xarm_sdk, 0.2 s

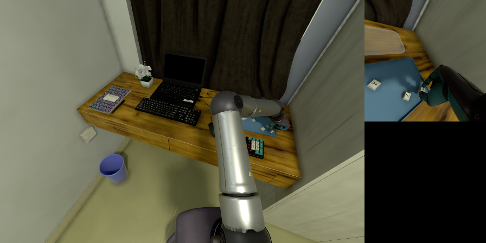R 578 -361 30, 0 0 -100, 29 -96 0, 3, tips 15 33 124, 16 57 125, 7 44 69, -9 41 62, -21 39 56. Base. Camera 22 154 694, 68 1 -74, 1 -100 0
arm.set_servo_cartesian([578.4, -360.8, 29.6, 179.9, 0.3, 16.8])
arm.set_gripper_position(24)
arm.move_thumb(14.6, 32.7, 124.0)
arm.move_index(16.2, 57.2, 125.4)
arm.move_middle(6.6, 43.6, 69.3)
arm.move_ring(-9.5, 40.6, 61.6)
arm.move_little(-21.0, 39.3, 55.7)
base.move(0.0, 0.0, 0.0)

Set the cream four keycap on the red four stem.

arm.set_servo_cartesian([568.9, -345.7, 46.9, 180.0, 0.4, 22.2])
arm.set_gripper_position(0)
arm.move_thumb(15.2, 38.0, 122.5)
arm.move_index(16.7, 52.2, 123.8)
arm.move_middle(6.6, 43.6, 66.9)
arm.move_ring(-10.0, 40.6, 59.9)
arm.move_little(-20.9, 40.2, 54.1)
